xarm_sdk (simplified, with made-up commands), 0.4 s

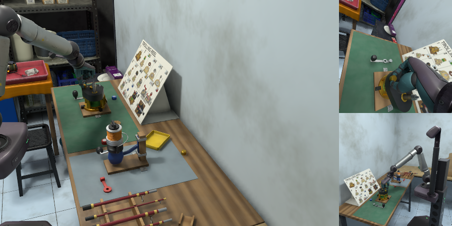R 324 438 128, 1 1 -100, 27 96 1, 6, tips 14 32 124, 16 62 127, 6 44 69, -10 41 63, -21 41 57. Base. Camera 639 -1053 794, 5 88 -48, 100 -5 3
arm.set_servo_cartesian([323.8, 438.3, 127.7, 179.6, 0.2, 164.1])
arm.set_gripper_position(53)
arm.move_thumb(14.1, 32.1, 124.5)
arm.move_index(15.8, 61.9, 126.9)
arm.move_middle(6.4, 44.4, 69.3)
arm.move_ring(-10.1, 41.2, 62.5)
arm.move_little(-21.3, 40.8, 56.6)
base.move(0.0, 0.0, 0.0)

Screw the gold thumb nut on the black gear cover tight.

arm.set_servo_cartesian([323.7, 438.1, 127.8, 179.6, 0.3, 164.0])
arm.set_gripper_position(116)
arm.move_thumb(14.1, 27.2, 123.5)
arm.move_index(16.3, 66.0, 125.9)
arm.move_middle(6.4, 44.3, 68.5)
arm.move_ring(-10.1, 41.2, 62.2)
arm.move_little(-21.2, 40.9, 56.2)
